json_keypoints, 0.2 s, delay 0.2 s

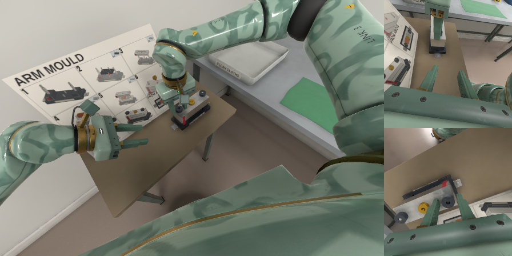R 481 -93 93, 0 0 -100, -20 98 0, 39. L 408 53 115, 11 -79 -60, -99 -14 0, 45. Base. Camera 170 -24 481, 48 -18 -86, -36 -93 0
{"right": {"points": [480.6, -93.3, 213.5, 487.1, -121.8, 93.5, 475.3, -64.4, 93.5]}, "left": {"points": [394.6, 147.5, 186.9, 376.2, 48.2, 114.5, 440.1, 57.3, 114.6]}, "base": [0.0, 0.0, 0.000]}

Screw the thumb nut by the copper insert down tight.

{"right": {"points": [479.7, -93.9, 213.0, 482.9, -105.4, 93.0, 478.0, -81.7, 93.0]}, "left": {"points": [394.6, 147.5, 186.9, 376.2, 48.2, 114.4, 440.0, 57.3, 114.5]}, "base": [0.1, -0.1, 0.000]}
